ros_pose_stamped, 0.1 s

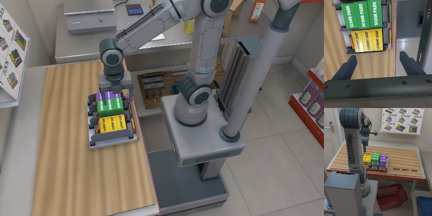R 377 7 228, 0 1 -100, -100 -2 0, 90. Base. Camera 379 640 918, -18 -62 -77, -97 23 4
pose: {position: {x: 0.3774, y: 0.0071, z: 0.2276}, orientation: {x: -0.713, y: 0.702, z: 0.002, w: 0.003}}
gripper: {position: 0.0897}
base: {forward: 0.0000, left: 0.0000, turn_left: 0.000}

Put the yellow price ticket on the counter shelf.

finished: true
